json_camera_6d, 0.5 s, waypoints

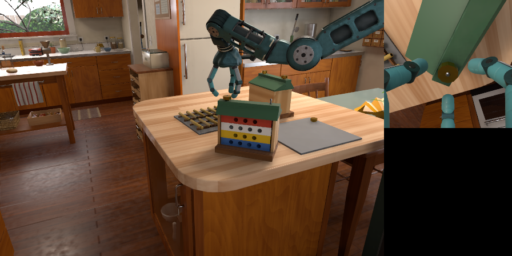R 126 -129 983, 3 93 37, -48 34 -81, 59, tips 0 -38 152, 33 19 152, -32 19 152. Base. Camera 1377, -3 -93 -37
{"arm": {"position": [0.126, -0.129, 0.983], "rotation": [0.876, 0.151, -0.458, -0.481, 0.341, -0.808], "gripper": 0.059, "thumb": [0.000, -0.038, 0.152], "index": [0.033, 0.019, 0.152], "middle": [-0.032, 0.019, 0.152]}, "base": [0.000, 0.000, 0.000]}

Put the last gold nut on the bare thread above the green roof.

{"arm": {"position": [0.133, -0.143, 0.984], "rotation": [0.892, 0.162, -0.423, -0.452, 0.357, -0.817], "gripper": 0.059, "thumb": [0.000, -0.038, 0.152], "index": [0.033, 0.019, 0.152], "middle": [-0.032, 0.018, 0.152]}, "base": [0.000, 0.000, 0.000]}
